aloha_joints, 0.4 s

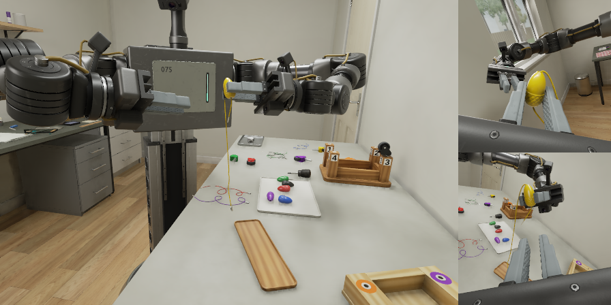R joints 87 44 -80 82 -31 63 36, 578 -137 347, -22 97 -14, 82 26 51, 15. L joints 97 34 -112 100 24 32 -117, 528 -15 368, -14 -99 6, -84 9 -54, 23. Torso joints 685. Base. Camera 1074 -268 406, -87 41 -28, 41 91 3
[1.699, 0.585, -1.949, 1.738, 0.421, 0.565, -2.038, 0.21, 1.519, 0.766, -1.403, 1.426, -0.537, 1.091, 0.628, 0.14, 0.685, 0.000, 0.000, 0.000]

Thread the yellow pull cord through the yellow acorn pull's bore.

[1.698, 0.581, -1.947, 1.736, 0.422, 0.563, -2.037, 0.00, 1.519, 0.766, -1.403, 1.424, -0.538, 1.093, 0.629, 0.14, 0.685, 0.010, 0.000, 0.021]
